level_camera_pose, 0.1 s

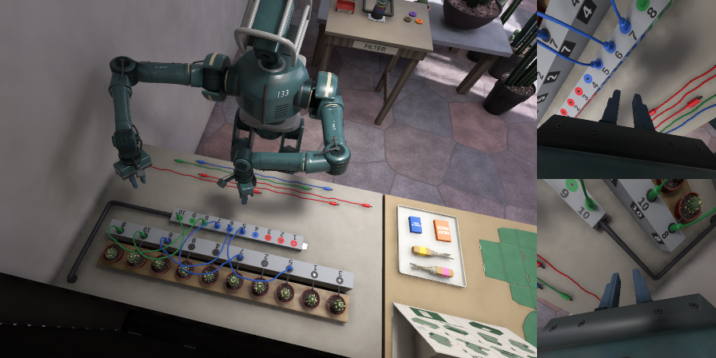R -426 937 501, -9 98 -19, -66 -20 -72, 22. L -40 988 470, -2 97 -22, -29 21 93, 22. Base. Camera 1919, 5 87 49, 100 -6 0
R394734375491598481434480428022 L490747368498597478471521593022 B500500500

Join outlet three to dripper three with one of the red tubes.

R388738385481598490441480422022 L492750372512597481481521596022
